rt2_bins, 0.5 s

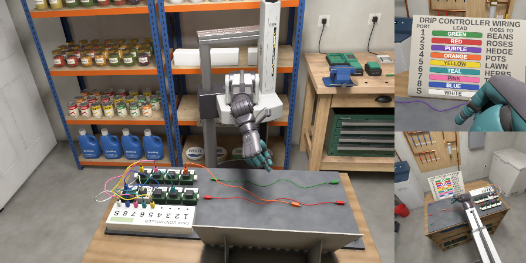R 777 -52 173, 27 51 -81, 89 -45 2, 6, tips 15 30 122, 15 66 123, 6 37 87, -8 31 79, -18 32 70. Base. Camera 1678 -334 925, -84 4 -54, 9 99 -7

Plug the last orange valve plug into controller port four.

0 151 171 52 128 132 122 237 128 128 128 128 128 128 128 128 128 128 128 128 128 128 128 128 128 128
